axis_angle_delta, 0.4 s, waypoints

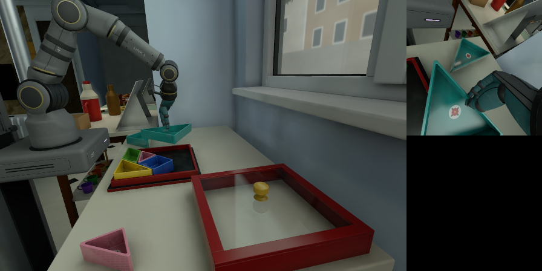R 428 73 892, 5 -30 -95, -27 92 -30, 1, tips 13 32 104, 17 45 105, 3 45 105. Base. Camera 438 -730 1089, 16 94 -29, 98 -18 -5

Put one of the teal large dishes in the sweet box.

position: -2.6 -5.6 -0.2; rotation: -0.24 -0.12 -0.96 17.1; gripper: 0.1; thumb: 0.1 1.1 -0.4; index: 0.0 -0.7 -0.3; middle: 0.1 -0.3 -0.2
base: 0.0 0.1 0.0
